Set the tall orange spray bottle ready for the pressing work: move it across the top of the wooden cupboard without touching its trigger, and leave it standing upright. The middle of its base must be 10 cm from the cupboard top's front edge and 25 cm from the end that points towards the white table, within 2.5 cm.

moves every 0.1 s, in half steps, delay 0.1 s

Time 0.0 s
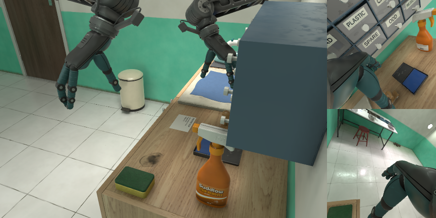C531 R458566387507600500417505444096t515488623i521606624m504606625r487607622e414505467 L543584446497600498429499570096t515512623i521394624m504394625r487393622e605515507

hold
L494498507
L484496519
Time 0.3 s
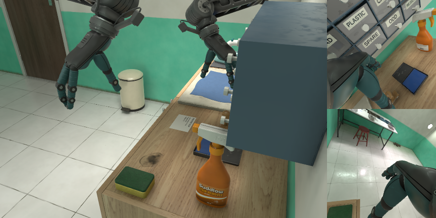C531 R459566387507600500417505444096t515488623i521606624m504606625r487607622e414505467 L543584447497600497429500570096t515512623i521394624m504394625r487393622e605515507

L469494538
L458492553
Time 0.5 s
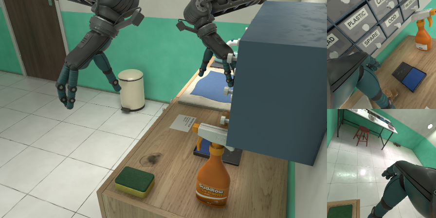C531 R459566387507600500417505444096t515488623i521606624m504606625r487607622e414505467 L540583450497600497429499570096t515512623i521394624m504394625r487393622e603515509

L449488563
L444488571e465510531
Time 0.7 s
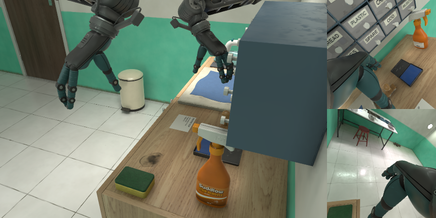C531 R459566387507600500417505444096t515488623i521606624m504606625r487607622e414505467 L534582457497600497429500570096t515512623i521394624m504394625r487393622e600516512

L443488569e464510529
L447488563e465508526
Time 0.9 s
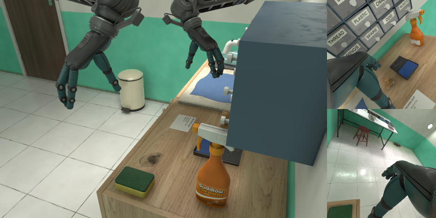C531 R458566387507600500417505444096t515488623i521606624m504606625r487607622e414505467 L528581464497600497429500570096t515512623i521394624m504394625r487393622e596517516

L459490550
L472494534
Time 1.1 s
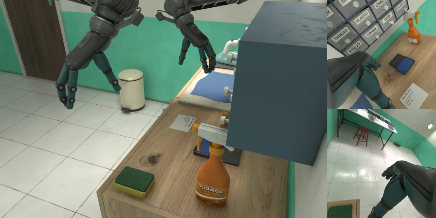C531 R458566387506600500417505444096t515488623i521606624m504606625r487607622e414505467 L524580470497600497429500570096t515512623i521394624m504394625r487393622e593518518

L486498518
L495500508
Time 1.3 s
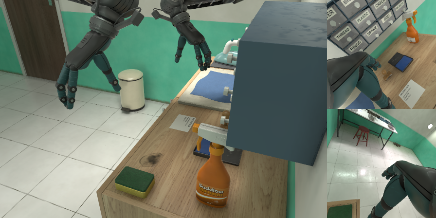C531 R458566387506600500417505444096t515488623i521606624m504606625r487607622e414505467 L522579472497600497429500570096t515512623i521394624m504394625r487393622e591518519

L499500503
hold
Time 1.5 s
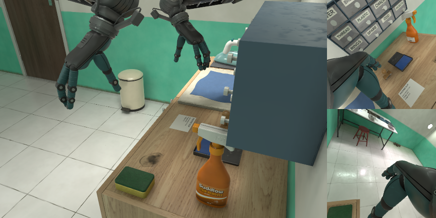C531 R458566387507600500417505444096t515488623i521606624m504606625r487607622e414505467 L522579473497600497429500570096t515512623i521394624m504394625r487393622e591518519

hold
B500500506
B500500520
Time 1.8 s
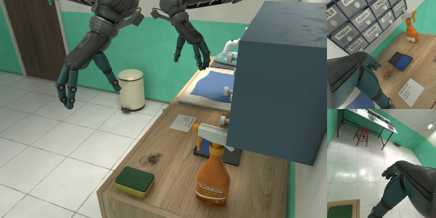C531 R459566387506600500417505444096t515488623i521606624m504606625r487607622e414505467 L522579473497600497428499570096t515512623i521394624m504394625r487393622e591518520

B500500539
B500500553
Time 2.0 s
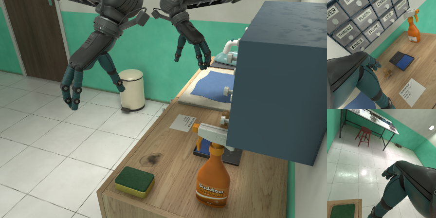C531 R465566385507600500420505440096t515488623i521606624m504606625r487607622e416505462 L524579474497600497425499566096t515512623i521394624m504394625r487393622e590518524

B500500558
B500500553
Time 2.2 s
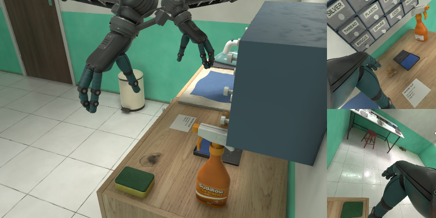C531 R477566383507600501426505433096t515488623i521606624m504606625r487607622e421505455 L527579476497600497420499559096t515512623i521394624m504394625r487393622e589518532

B500500540
B500500521
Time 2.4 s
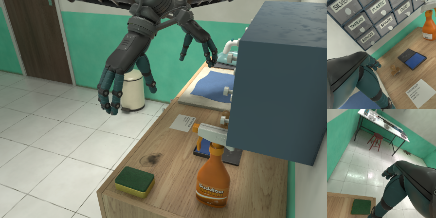C531 R485566381506600501431505428096t515488623i521606624m504606625r487607622e425505450 L530579478497600497416499554096t515512623i521394624m504394625r487393622e588518538

hold
hold
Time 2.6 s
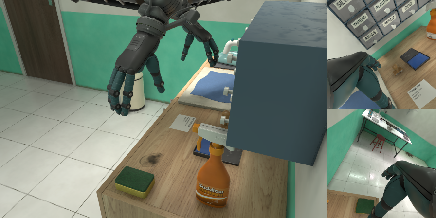C531 R487566381506600501431505427096t515488623i521606624m504606625r487607622e426505449 L530579478497600497415499553096t515512623i521394624m504394625r487393622e587518539

hold
hold
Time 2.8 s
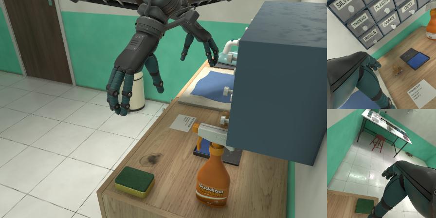C531 R486566381506600501431505428096t515488623i521606624m504606625r487607622e426505449 L530579478497600497415499553096t515512623i521394624m504394625r487393622e587518539

hold
R500506500 L500504500
R500516500e500516500 L500516500e500516500
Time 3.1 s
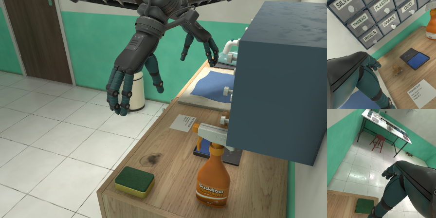C531 R486567381506600501431505428096t515488623i521606624m504606625r487607622e426505449 L530580478497600497415499553096t515512623i521394624m504394625r487393622e587518539

R500532500e500532500 L500532500e500534500
R500544500e500544500 L500544500e500544500
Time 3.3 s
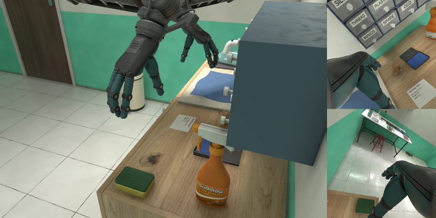C531 R486570381506600501431505428096t515488623i521606624m504606625r487607622e426508449 L530583478497600497415499553096t515512623i521394624m504394625r487393622e587521539

R500552500e503546501 L500552500e499544498
R500550500e503546501 L500550500e500542500
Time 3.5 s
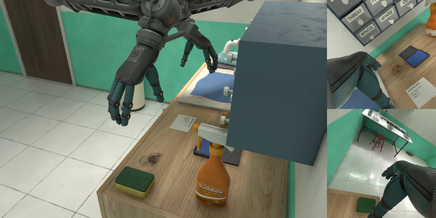C531 R486576381506600501431505428096t515488623i521606624m504606625r487607622e426513450 L530588478497600497415499553096t515512623i521394624m504394625r487393622e587526539

R500544500e500542500 L500544500e500542500
R500542500e500542500 L500542500e500542500
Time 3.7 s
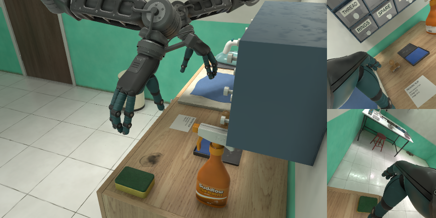C531 R486580381506600501431505428096t515488623i521606624m504606625r487607622e426518450 L530593478497600497415499553096t515512623i521394624m504394625r487393622e587531539

R500542500e500542500 L500542500e500542500
R500540500e500542500 L500540500e500542500
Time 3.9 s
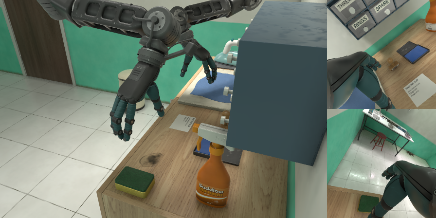C531 R486585381506600501431505428096t515488623i521606624m504606625r487607622e426522450 L530598478497600497415499553096t515512623i521394624m504394625r487393622e587535538

R500538500e500542500 L500540500e501542502
R500542500e500542500 L500542500e500542500
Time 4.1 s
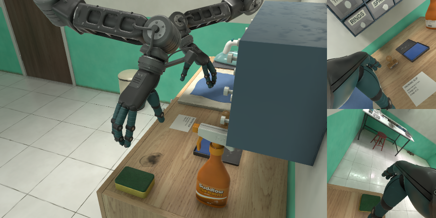C531 R486589381506600501431505428096t515488623i521606624m504606625r487607622e426527450 L530602478497600497415499553096t515512623i521394624m504394625r487393622e587540539

R500542500e500542500 L500542500e500542500
R500534500e499540498 L500534500e501540502
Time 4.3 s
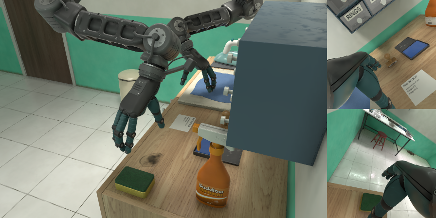C531 R486594381506600501431505428096t515488623i521606624m504606625r487607622e426531450 L530607478497600497415499553096t515512623i521394624m504394625r487393622e587544538

R500520500e497530497 L500520500e501532502
hold
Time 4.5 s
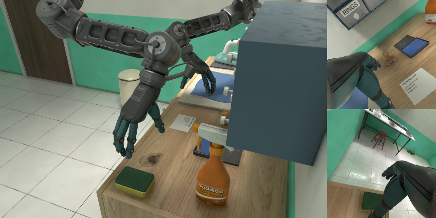C531 R486596381506600501431505428096t515488623i521606624m504606625r487607622e426535449 L530609478497600497415499553096t515512623i521394624m504394625r487393622e587548539

hold
hold
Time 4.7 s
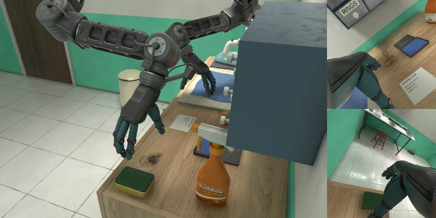C531 R486596381507600501431505428096t515488623i521606624m504606625r487607622e425535449 L530609478497600497415499553096t515512623i521394624m504394625r487393622e587548539

hold
hold
R511506500492496490500t500505501i500495501m500495500r500495500
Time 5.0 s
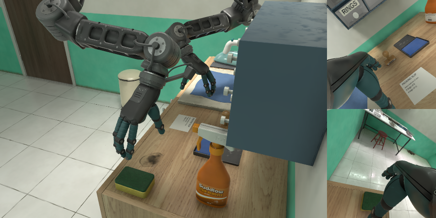C531 R486596381506600501431505428096t515488623i521606624m504606625r487607622e425535449 L530609478497600497415499553096t515512623i521394624m504394625r487393622e587548539

R520512503486492480500
R521514505482490475500i500493501m500495500r500495500
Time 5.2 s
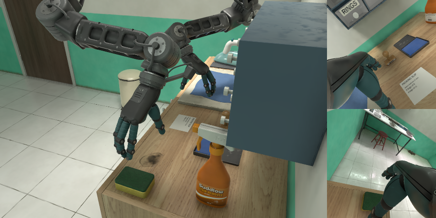C531 R488597381511599498433506426096t515491624i521602625m504604625r488604622e423537451 L530609478497600497415499553096t515512623i521394624m504394625r487393622e587548539

R520512503479490474500t500504500m500495500r500495500
R519512504478490472500t500509502i500496501m500498500
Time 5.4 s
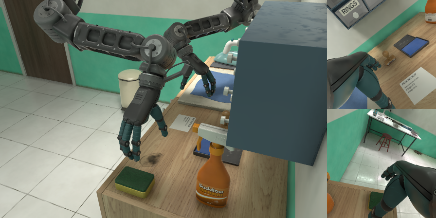C531 R491598381520598491436507423092t515493624i521599626m504601625r488601622e420539454 L530609478497600497415499553096t515512623i521394624m504394625r487393622e587548539

R519512504478490472500t500503500i500499500m500497500
R516512502479490474500t500508501i500496500m500498500
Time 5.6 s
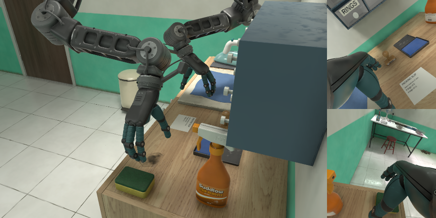C531 R493599381530594485440507421085t515498625i521597626m504599625r488598622e416541457 L530609478497600497415499553096t515512623i521394624m504394625r487393622e587548539

R516512502481490473500t500497499i500502499m500499500e470514527
R516512502480490471500i500502499e471514526
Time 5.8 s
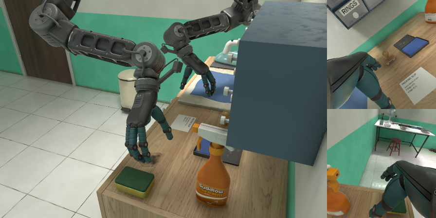C531 R495600381540589479443506418081t515501625i521595626m504597625r488598622e413543460 L530609478497600497415499553096t515512623i521394624m504394625r487393622e587548539

R516514502478490472500t500496499
R518514502478490472500
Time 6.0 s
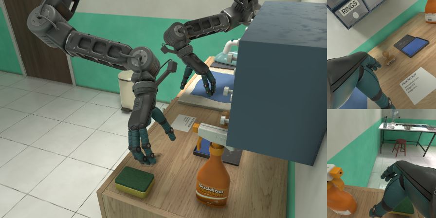C531 R497601381550583475447506415085t515497624i521597625m504597625r488598622e411545463 L530609478497600497415499553096t515512623i521394624m504394625r487393622e587548539

R518514502478490472500
R520514501478490472500
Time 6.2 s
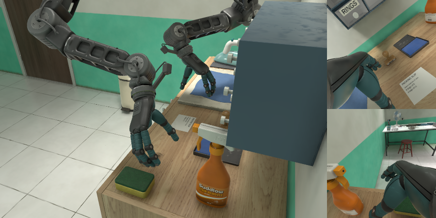C531 R500603381559575470451504413086t515497624i521597625m504598625r488598622e409547466 L530609478497600497415499553096t515512623i521394624m504394625r487393622e587548539

R522514500479490474500
R524514501483492479500
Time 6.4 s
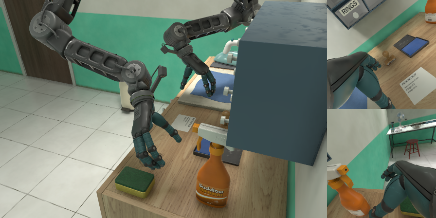C531 R502604381567567467454502411086t515497624i521597625m504598625r488598622e410551470 L530609478497600497415499553096t515512623i521394624m504394625r487393622e587548539

R522514502489494483500
R515510501495496491500
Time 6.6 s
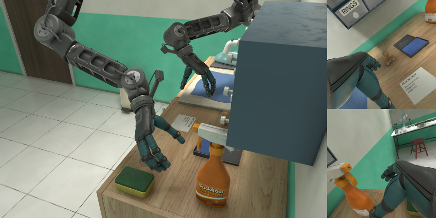C531 R505605381572560466457500410086t515497624i521597625m504598625r488598622e412553473 L530609478497600497415499553096t515512623i521394624m504394625r487393622e587548539

hold
hold
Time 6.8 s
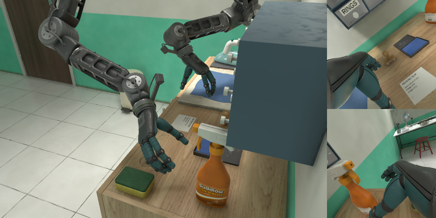C531 R506606381574558466458500409086t515497624i521597625m504598625r488598622e413554473 L530609478497600497415499553096t515512623i521394624m504394625r487393622e587548539

hold
R514506492t500506500i500493500m500495500r500495500e518500491
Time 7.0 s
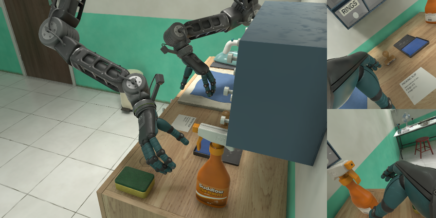C531 R506606381574558466458500409086t515497624i521597625m504598625r488598622e413554473 L530609478497600497415499553096t515512623i521394624m504394625r487393622e587548539

R533516481e540502482
R556528468499500498500t500505500m500495500r500495500e571506479
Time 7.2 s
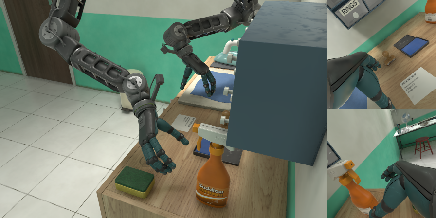C531 R508607380574558466458500409080t515500624i521594625m504595625r488595622e417554472 L530609478497600497415499553096t515512623i521394624m504394625r487393622e587548539

R568540461499502498500t500503500i500497500m500499500r500497500e597508480
R570546464t500501500i500499500m500498500e607504482
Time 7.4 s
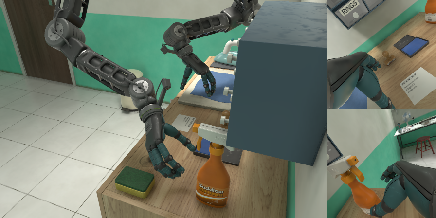C531 R514610376575557466458500409074t515503624i521591625m504592625r488592622e427555469 L530609478497600497415500553096t515512623i521394624m504394625r487393622e587548539

R564546471m500498500e602494480
R545536478e579486478
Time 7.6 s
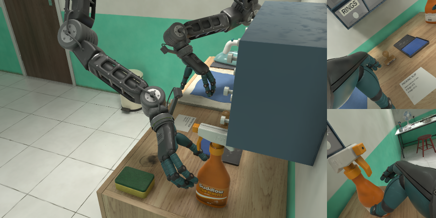C531 R522615373575557465457500409073t515503624i521590625m504592625r488591622e438554467 L530609478498600497415500553096t515512623i521394624m504394625r487393622e587548539

R528522485
R514512492
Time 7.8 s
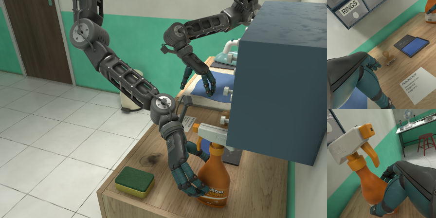C531 R526619371575557465457500410072t515503624i521590625m504591625r488591622e444553466 L530609478498600497415500553096t515512623i521394624m504394625r487393622e587548539

hold
hold
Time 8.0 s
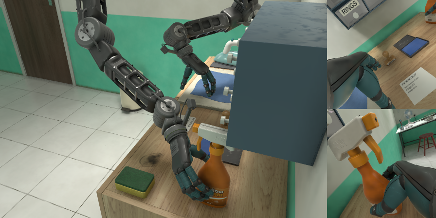C531 R527620370574557465457500410072t515503624i521590625m504591625r488591622e445553466 L530609478497600497415500553096t515512623i521394624m504394625r487393622e587548539

L500500500
Rt500506500i500493500m500495500r500495500
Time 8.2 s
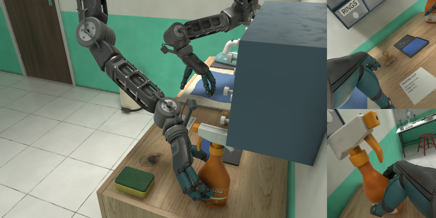C531 R527620370574557465457500410072t515503624i521590625m504591625r488591622e445553466 L530609478497600497415499553096t515512623i521394624m504394625r487393622e587548539

hold
Rt500506500i500493500m500495500r500495500
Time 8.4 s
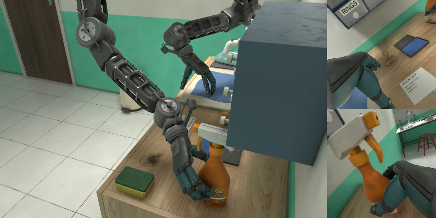C531 R527620370574557465457500410063t515507624i521584625m504587625r488587622e445553466 L530609478497600497415499553096t515512623i521394624m504394625r487393622e587548539

Rt500505500i500494500m500495500r500495500
Rt500505500i500494500m500495500r500495500
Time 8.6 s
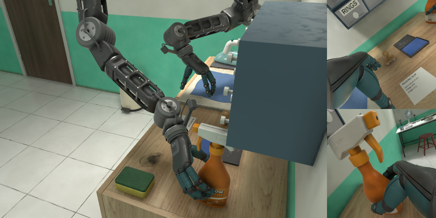C531 R527620370574557465457500410058t515510624i521581625m504584625r488585622e445553466 L530609478497600497415499553096t515512623i521394624m504394625r487393622e587548539

Ri500495500m500495500r500495500
Rt500504500i500495500m500495500r500495500
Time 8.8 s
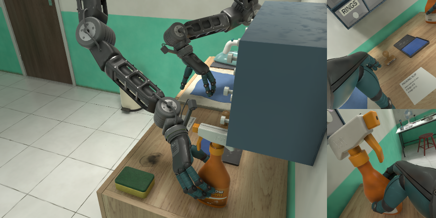C531 R527620370574557465457500410052t515513624i521578625m504581625r488582622e445553466 L530609478497600497415499553096t515512623i521394624m504394625r487393622e587548539

Rt500504500i500496500m500495500r500495500
Rt500499500i500501500m500495500r500495500
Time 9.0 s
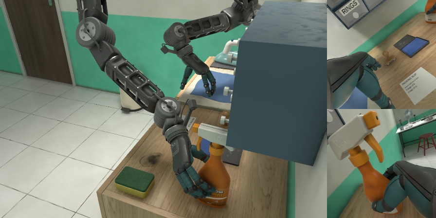C531 R527620370574557465457500410049t515513624i521576625m504578625r488578622e445553466 L530609478497600497415499553096t515512623i521394624m504394625r487393622e587548539

Rm500495500r500495500
Rt500501500i500500501m499500500r500494500
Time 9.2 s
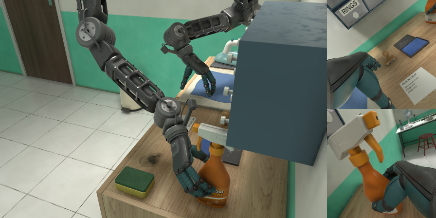C531 R527620370574557465457500410050t515512624i521577625m504576626r488576622e445553466 L530609478497600497415499553096t515512623i521394624m504394625r487393622e587548539

Rt500515499i500492500m500497499
R501500502t501528495i500485498m500493498r500496499
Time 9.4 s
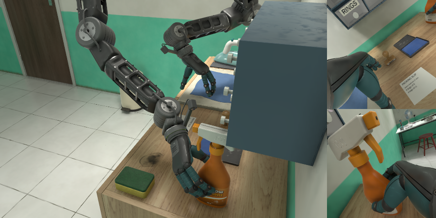C531 R527620370574557465457500410048t515513624i521575626m504576625r488574622e445553466 L530609478497600497415499553096t515512623i521394624m504394625r487393622e587548539

Rt503536491i500481495m501490497r500494499
R498500501r500493498
